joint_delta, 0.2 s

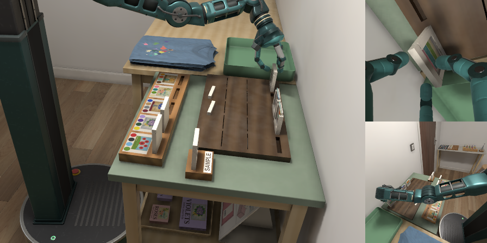R joints -13 63 40 -47 -80 -93, 748 52 103, 33 -5 -94, -32 93 -16, 46, tips 0 -35 153, 21 12 152, -30 17 153. Torso joints 577. Base. Camera 376 -1119 649, 4 83 -56, 100 -2 3

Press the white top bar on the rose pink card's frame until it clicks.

R499507479493511512499t500499500i500500500m500500500 B500500500
